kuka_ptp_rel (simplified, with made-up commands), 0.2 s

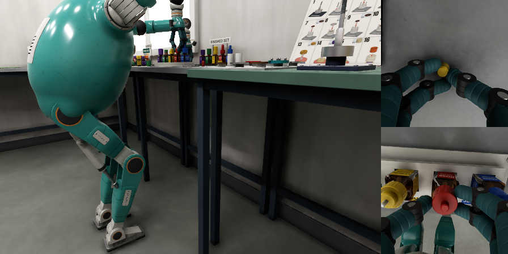R joints 156 57 -109 118 122 -68 162, 399 -63 951, 0 0 -100, 12 -99 0, 23, tips 0 -22 145, 12 19 146, -12 18 146. L joints 114 54 -74 77 -85 92 -121, 606 163 878, 0 0 -100, -98 -19 0, 0, tips 0 10 144, 12 -12 147, -12 1 143. Torso joints 371. Base. Camera -270 -1100 883, 56 78 -28, 81 -58 -2

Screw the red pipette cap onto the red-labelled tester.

R: GRIP(28.3)
R: SET_thumb({thumb_x 0.0, thumb_y -1.0, thumb_z 0.1})
R: SET_index({index_x 0.0, index_y 0.9, index_z -0.1})
R: SET_middle({middle_x 0.0, middle_y 1.0, middle_z 0.0})
L: PTP_REL {A1 0.00, A2 0.04, A3 0.01, A4 0.07, A5 0.00, A6 -0.01, A7 0.03}
